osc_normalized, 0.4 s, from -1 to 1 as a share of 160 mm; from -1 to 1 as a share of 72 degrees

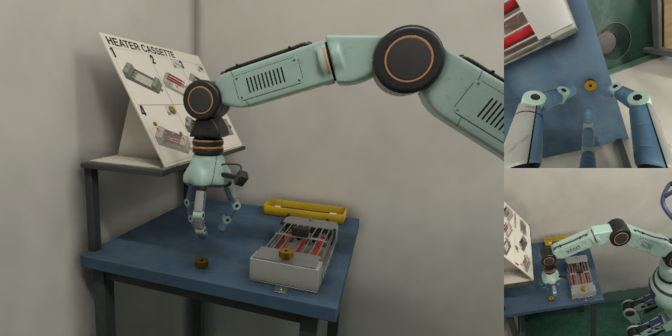R 606 110 88, -1 0 -100, 71 71 -1, 41, tips 0 -29 146, 25 14 147, -24 15 147. Base. Camera 215 718 345, 43 -88 -18, -90 -44 3

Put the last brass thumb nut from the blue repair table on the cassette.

[0.081, 0.013, -0.163, 0.004, -0.001, 0.253, 0.40, 0.000, 0.000, 0.000, 0.000, 0.000, 0.000, -0.007, 0.000, 0.000, 0.000, 0.000, 0.000]
